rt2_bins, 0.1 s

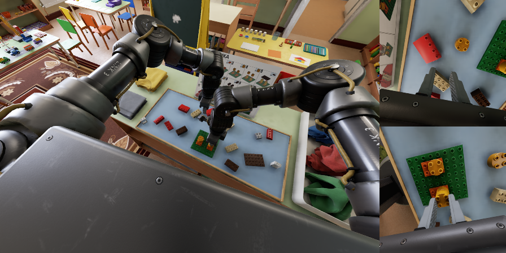R 406 -4 78, 0 0 -100, 99 -13 0, 25. L 581 82 88, 0 0 -100, -100 5 0, 30. Base. Camera 127 21 678, 47 16 -87, 33 -95 0

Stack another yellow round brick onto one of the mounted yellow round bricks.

0 128 127 128 128 128 124 255 128 128 128 128 128 128 186 128 128 128
